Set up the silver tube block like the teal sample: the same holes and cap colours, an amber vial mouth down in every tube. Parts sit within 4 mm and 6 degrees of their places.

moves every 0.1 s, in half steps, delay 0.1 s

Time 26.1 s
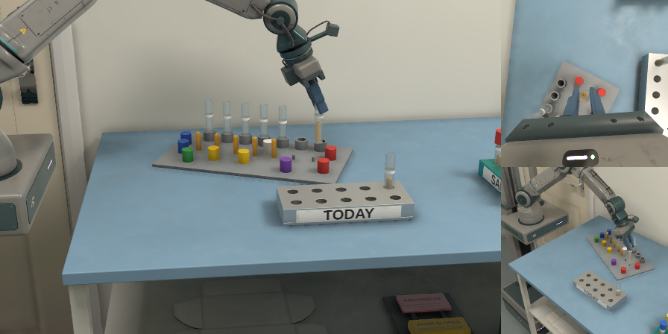C522 R539629640539591509522500402019e432546634

R536496378499522498500
R537494380499522498500
R538496382500522500500
R539498379500520500500
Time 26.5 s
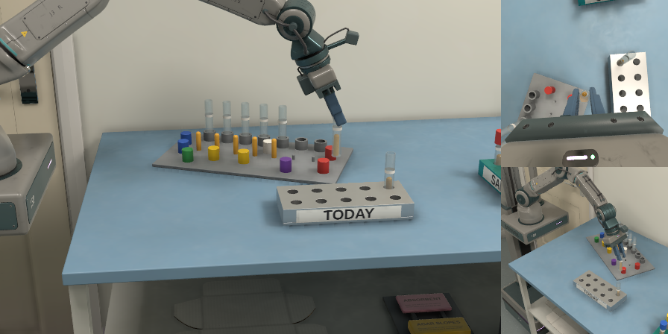C522 R546628616541591503508500400019e438549625

R537502380500520500500
R535502380500518500500
R532508391500516500500
R529514409499514498500
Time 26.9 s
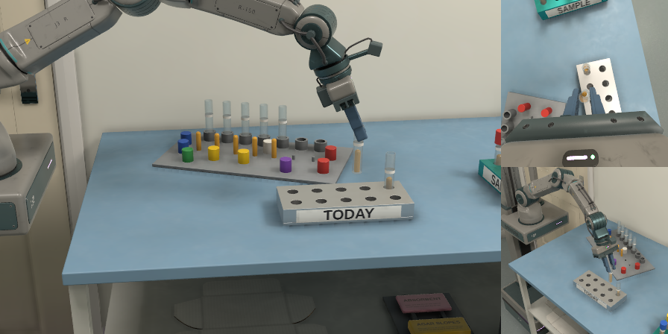C522 R553628592540592497494500400019e445557613

R521518440
R509514473
R502510493
hold
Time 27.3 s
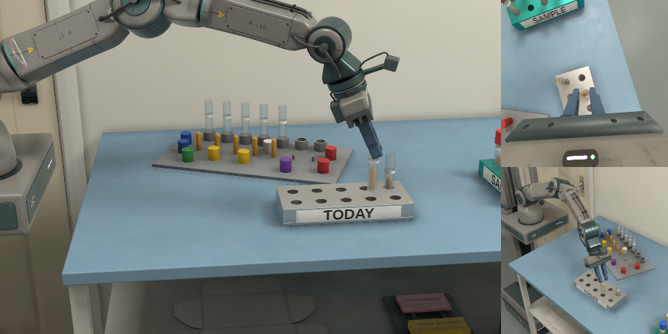C522 R557631578540591495488500401019e449564605

R500504500500502500500
hold
hold
hold
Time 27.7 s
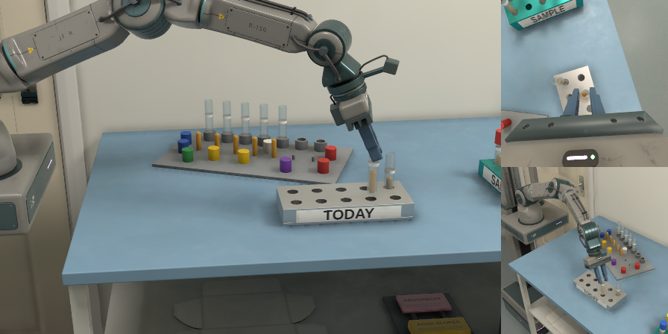C522 R557632578540591495487500401019e449565606

R500498500
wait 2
R498504501
R499510502
R499518502
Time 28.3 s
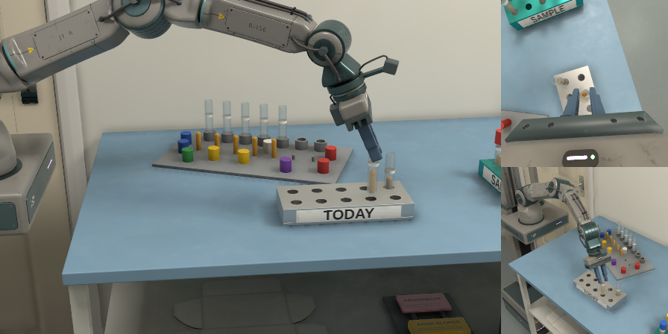C522 R557633579540591495487500401019e449565606

R500524500
R500530500
R500534500
R500530500
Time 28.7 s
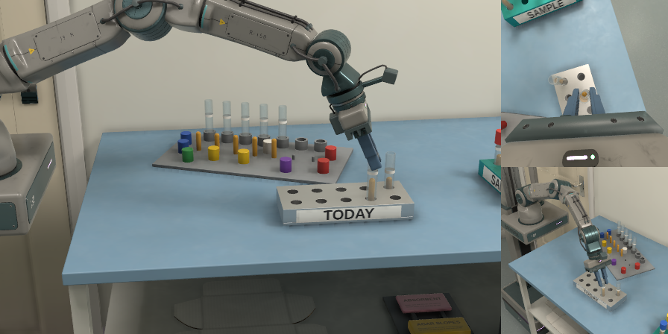C522 R557638579541591495487500401019e450566606

R498524501
hold
R500504500
hold
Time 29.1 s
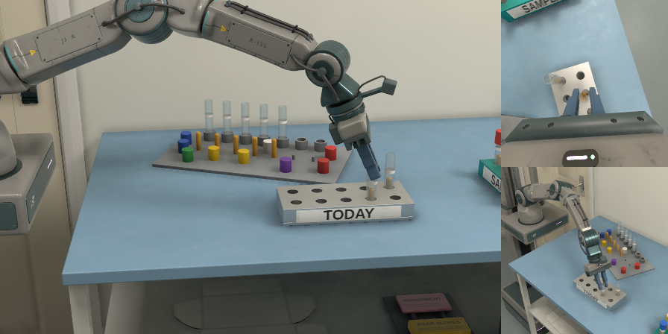C522 R557642579541591495487500401019e450567606

hold
hold
R500498500500500500513
hold
hold
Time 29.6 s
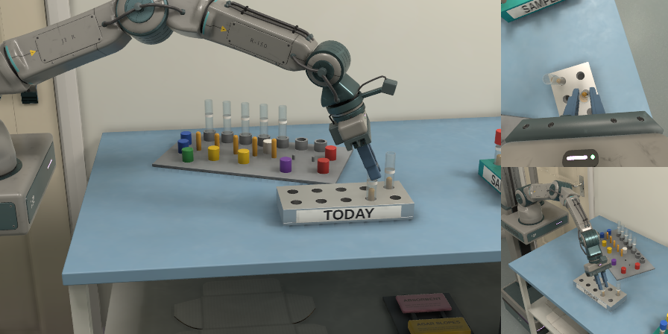C522 R557642579540591495487500401024e450567606

hold
R500488500
R498464501e495490505
R488448518
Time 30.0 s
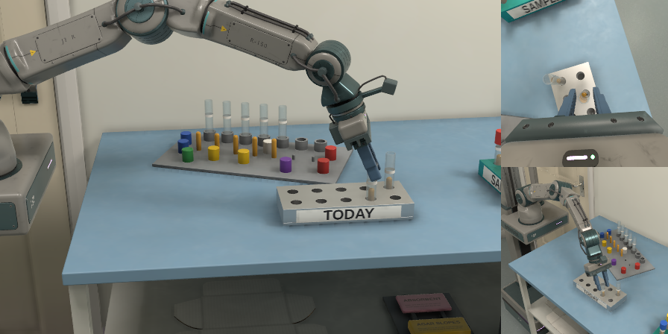C522 R557641579540591495487500401032e450567606

R468454550501504502500
R450472582502508506500
R441490600502512506500
R438502605502514506500
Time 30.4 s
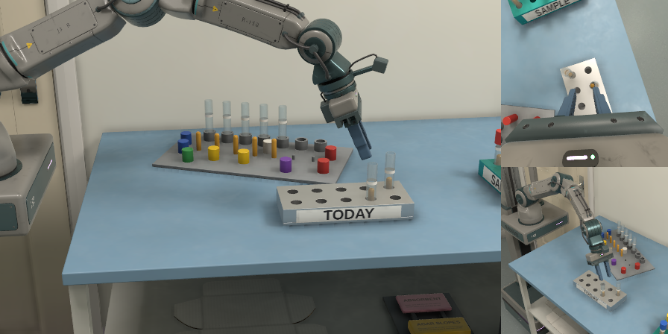C522 R552633587539592494484500401032e445558614

R438510605502514506500
R437514603502514508500
R437518603502514508500e459482582
R437518603502516508500e459490582
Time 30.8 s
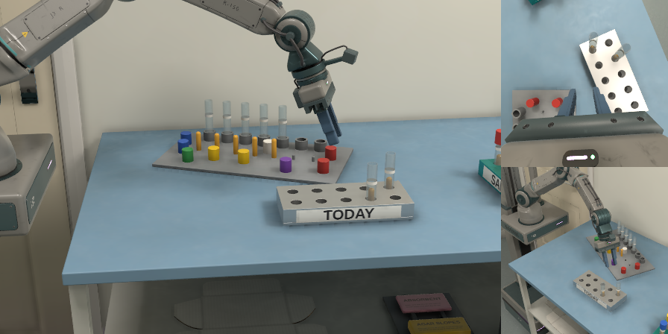C522 R540634608535593492475501403032e437550629

R438520605500516508500
R437522603500516508500
R437524601502514506500
R439528600502512506500
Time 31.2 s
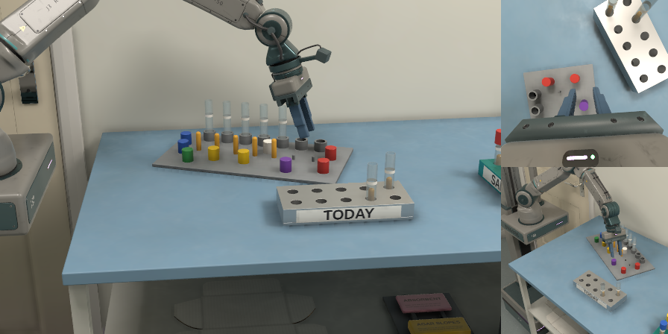C522 R528637629530595489465500407032e428548645

R441530595502512506500
R450532582502510506500
R463532562501508504500
R477526537
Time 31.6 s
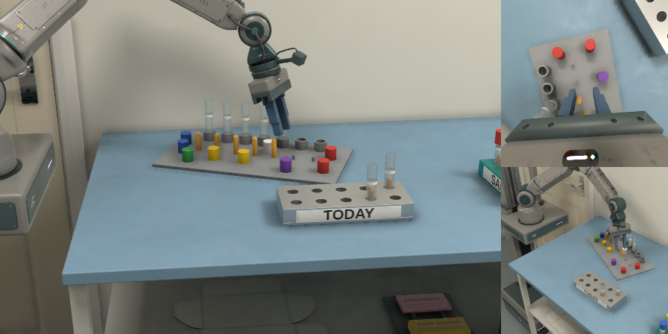C522 R516643648526596488457500410032e420549656

R490518515
R497508505
hold
hold
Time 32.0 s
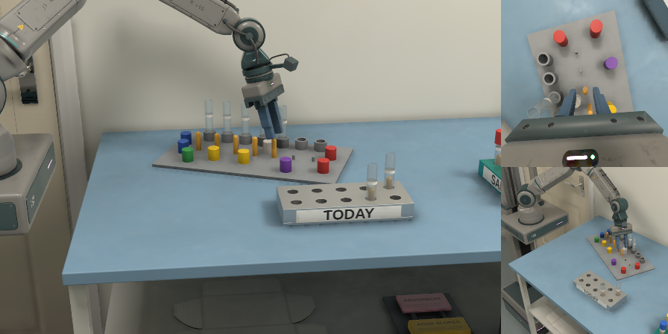C522 R513647653525596487455500411032e419551659

hold
R501508498
R501520498
R501530498
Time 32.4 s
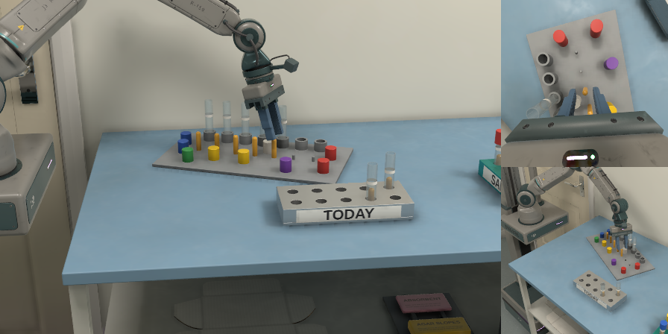C522 R514648653525596488455500411032e419551659

R500532500
R502522499
hold
hold
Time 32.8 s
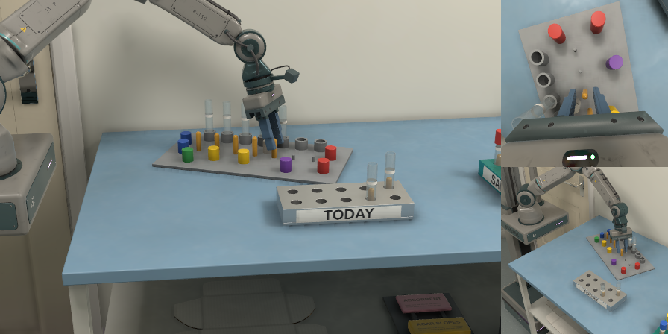C522 R514653653525596488455500411032e421554660

hold
R499500498500500500477
hold
hold
hold
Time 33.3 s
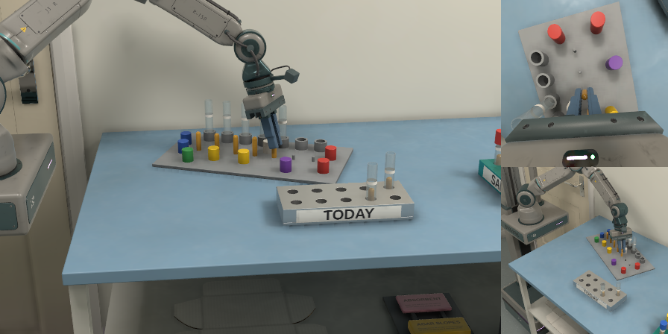C522 R514653653525596488455500411011e421554660

R500488500
R498466501
R501440504500496500500e482478497
R503424510500490500500
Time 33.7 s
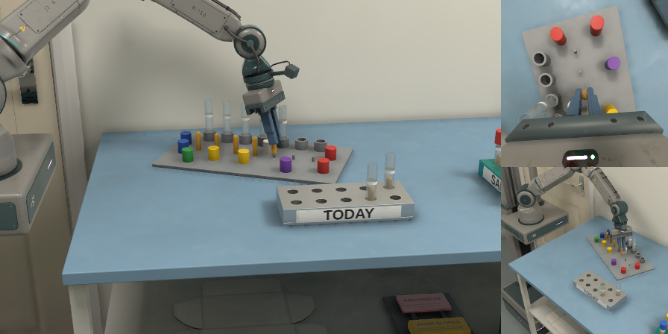C522 R514649653525596488455500410011e420553660

R506416521500484500500
R512412534500480500500
R515418548500478500500
R521430559500476500500
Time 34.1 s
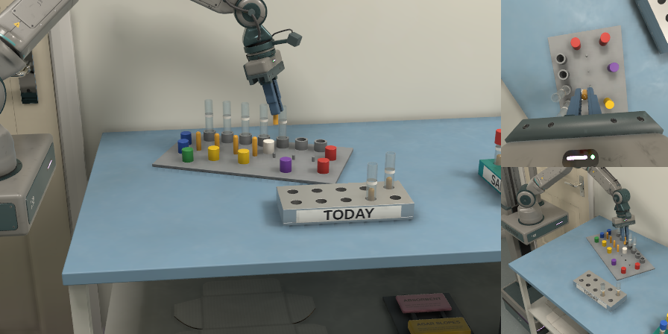C522 R516632658526596491466500406011e417547657

R519452561500480500500
R518478557500484500500
R513500540500490500500
R507508519
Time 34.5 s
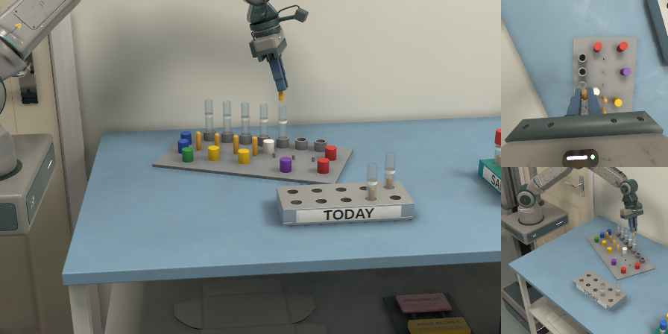C522 R519625670527596494479500402011e418548657

R503508503
hold
R500504500
hold
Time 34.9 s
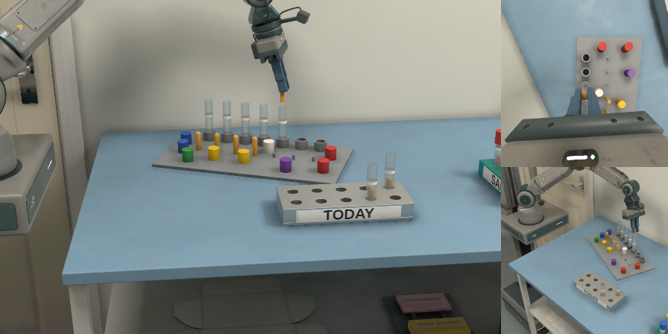C522 R520626671527596494480500402011e419549658

hold
hold
R499504498
R498508499
R498516499
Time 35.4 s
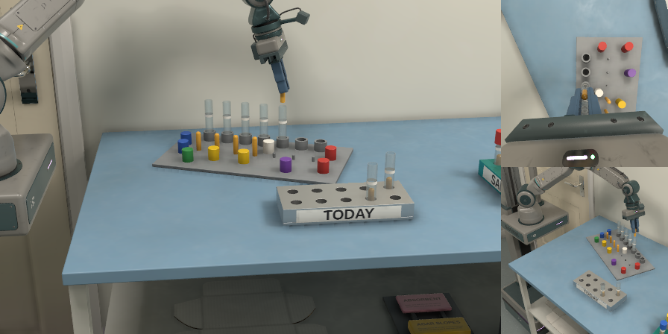C522 R520627671527596494480500402011e419549658

R500524500
R500530500
R500530500
R500522500
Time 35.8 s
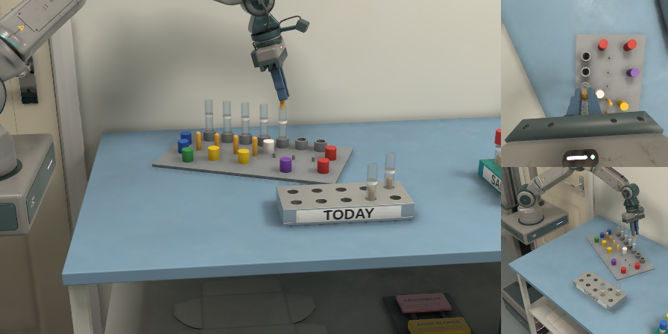C522 R520632671527596494480500402011e419551658

R500516500
hold
hold
R500500500
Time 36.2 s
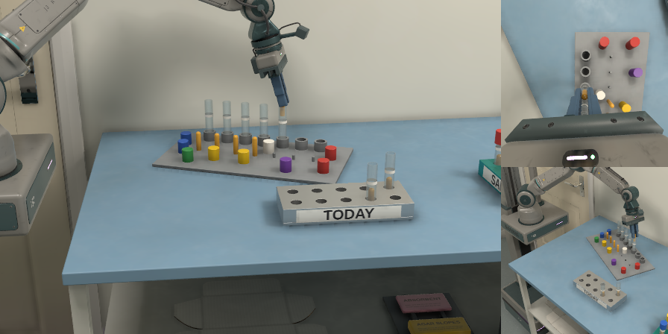C522 R520634671527596494480500402011e420552659

hold
hold
R500500500500500500521
hold
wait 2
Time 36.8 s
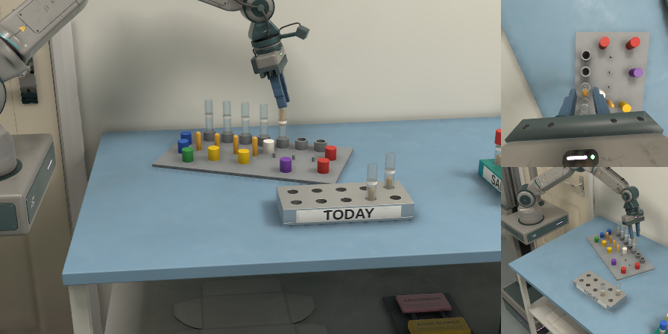C522 R520634671527596494480500402032e420552659

R500508500499492498500
R500524500500478492500
R501534502500466485500
R501532502500462484500e492480492
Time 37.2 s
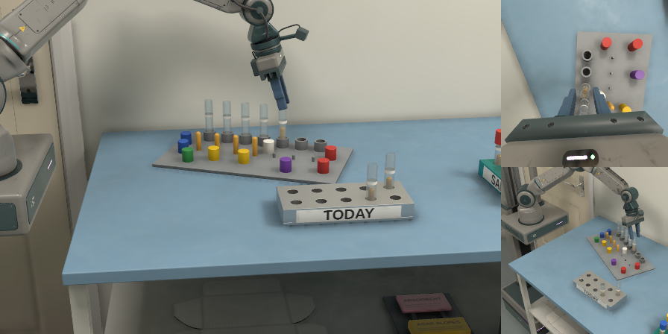C522 R520637671529596496486500401032e420551659

R501522502499470488500e494486493
R500510500500484494500
R500502500
hold
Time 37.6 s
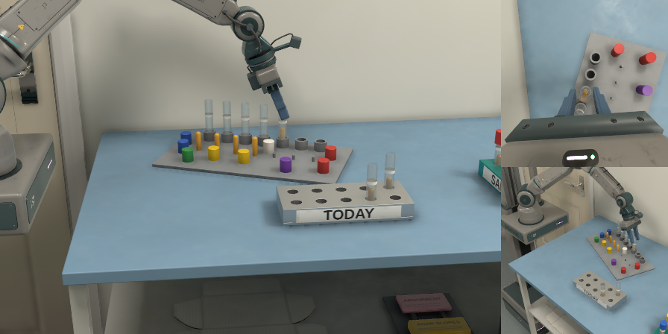C522 R520641672537593502506500400032e419548657

hold
R500500500500500500485
hold
hold
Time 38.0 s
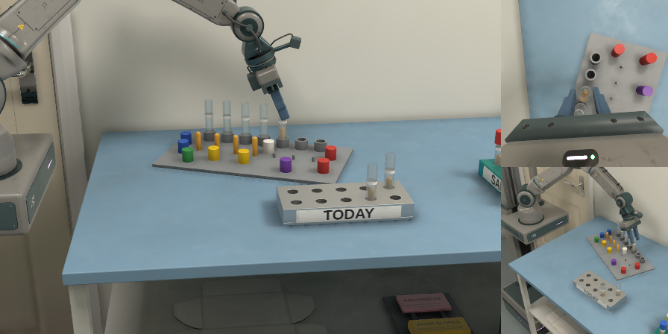C522 R520641671537593502506500400030e419548657

hold
R500494500
R500468500500500500497
R502440493
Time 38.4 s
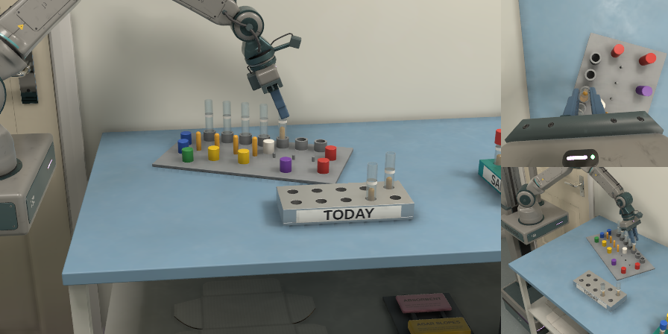C522 R520641671537593502506500400019e419548657

R516440462
R533460426
R547480402500502500500
R550486397
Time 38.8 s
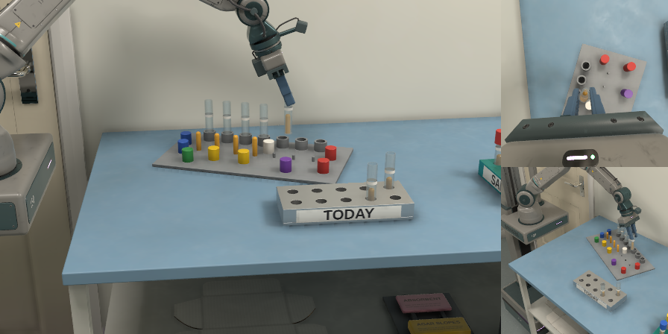C522 R524631662537593502506500400019e419544652

R548490395500502500500
R549492393
R551494392500502500500e542514449
R551494392e542520449
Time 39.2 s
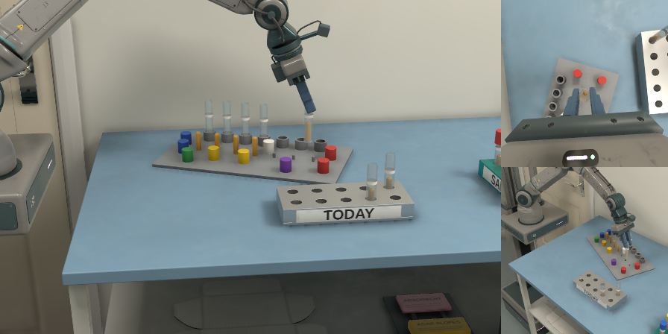C522 R534629641537593502505500400019e427544641

R550496395
R549496393
R549498393499502498500
R551500392
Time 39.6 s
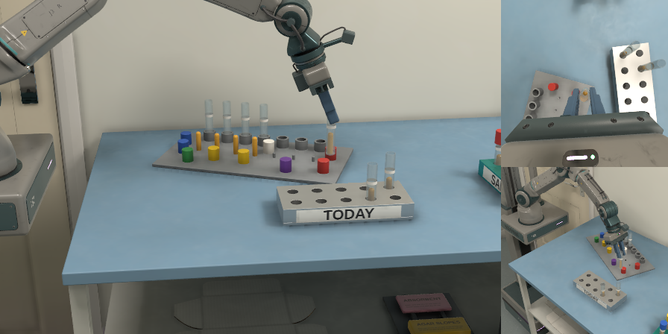C522 R543628619537593501504500400019e435548630

R550504395500502500500
R548506397500502500500
R541512410
R533518433
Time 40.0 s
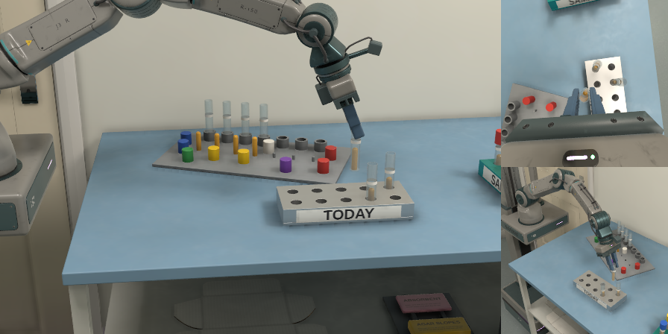C522 R553629598537593501503500400019e444557616

R518518462
R506512486
R500504500
R501504502
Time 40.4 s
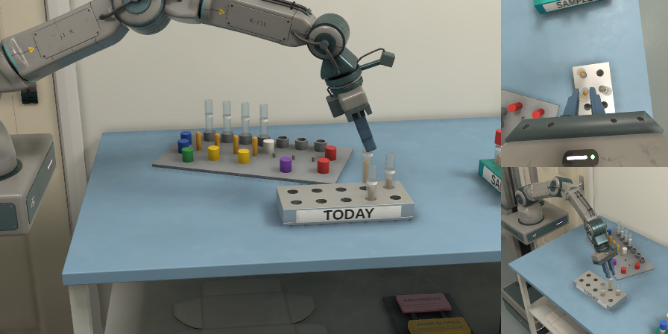C522 R556632591537593501503500400019e448564609

R500504500
hold
hold
hold
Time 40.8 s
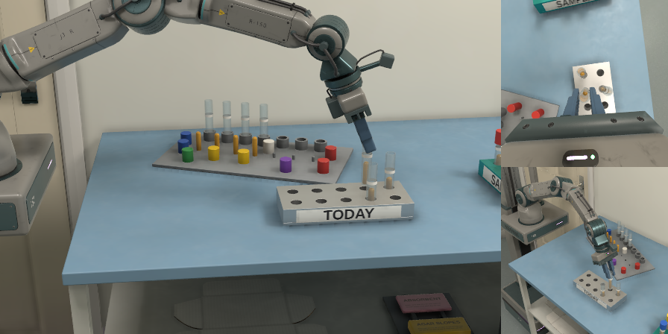C522 R556633591537593501503500400019e448564609

hold
R498502501
R496504501
R496506501
R498506501
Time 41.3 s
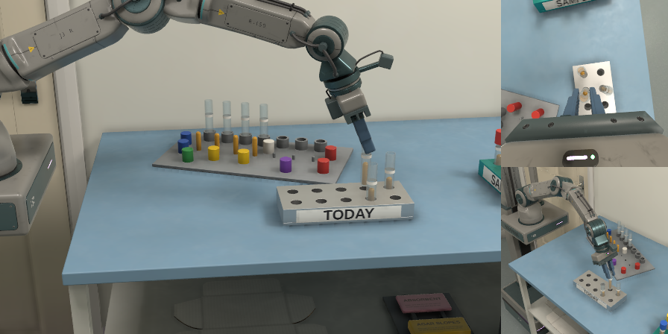C522 R556633592537593501503500400019e448563610

R500510500
R500516500
R500526500
R500532500
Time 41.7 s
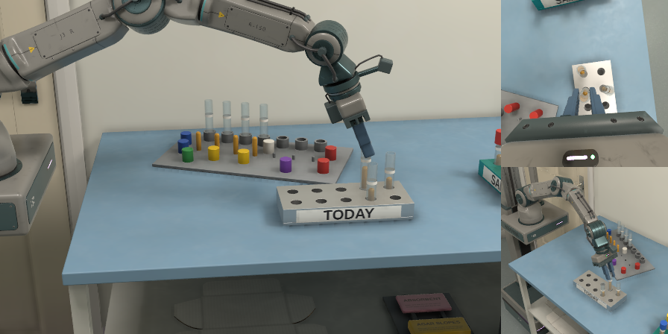C522 R555636591537593501503500400019e448564610

R500530500
R500522500
R500510500
hold
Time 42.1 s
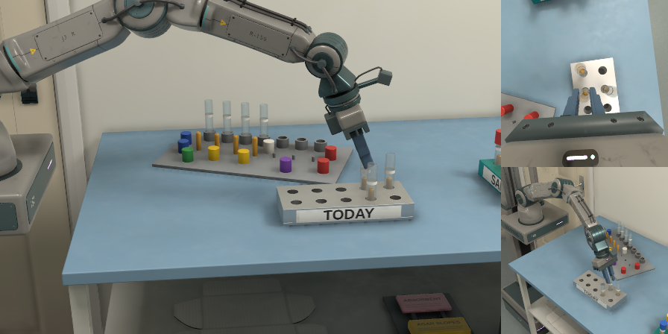C522 R555641592537593501503500400019e449565610

hold
hold
R500500500500500500513
hold
hold
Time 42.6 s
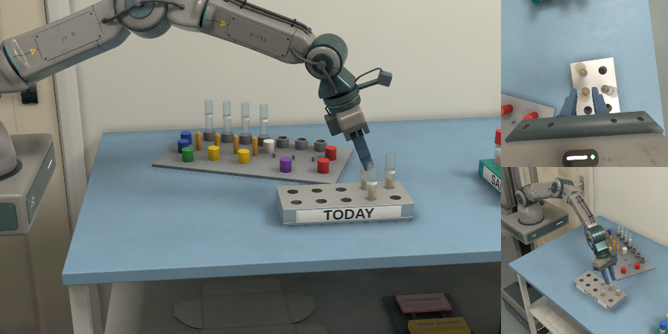C522 R556642591537593501503500400032e449566610

hold
R500486500
R500464500
R486450516e484468519
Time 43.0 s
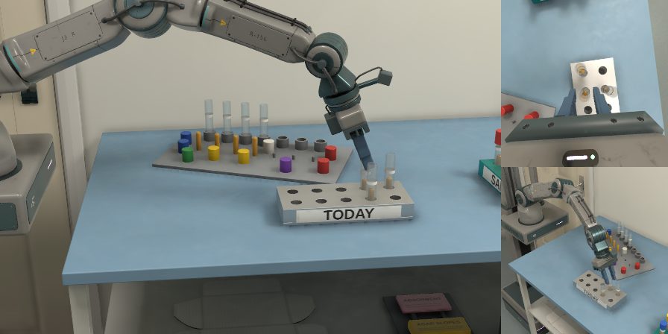C522 R556640592537593501503500400032e449566610

R462454544500498500500e468442540
R441470572501496502500e453426557
R429488586501494502500e446426559
R424502592501494502500
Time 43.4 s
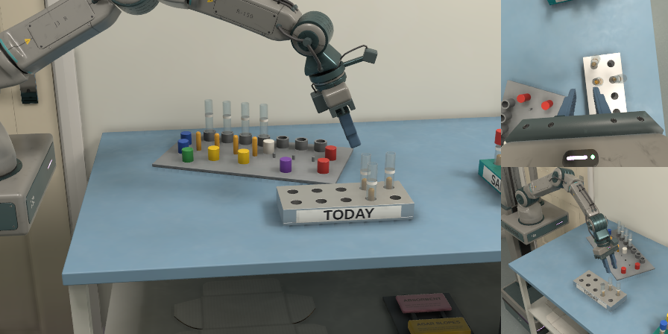C522 R548632601537593502504500400032e443555616

R422510594499492502500
R424512594499492502500
R425516589501492502500
R425518589501492502500
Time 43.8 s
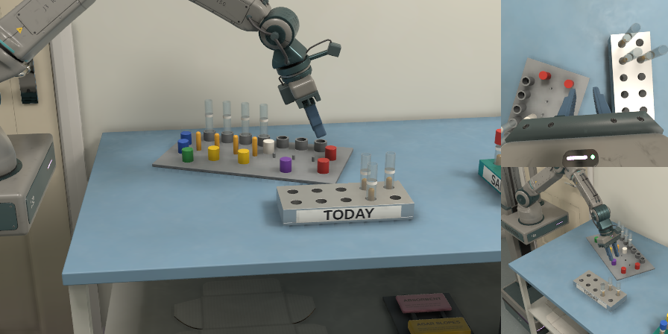C522 R533634620536593503509500400032e432543627

R423518590501492502500
R424522592499494504500
R425524589499494504500
R429528586499494502500e459488547
